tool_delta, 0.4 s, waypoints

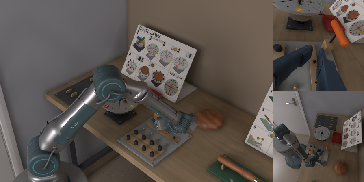R 95 1150 1345, -33 59 74, 91 0 41, 17. Base. Camera 1202, 0 59 81, 100 1 0

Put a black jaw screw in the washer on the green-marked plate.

R496503508500500500500 B500500500
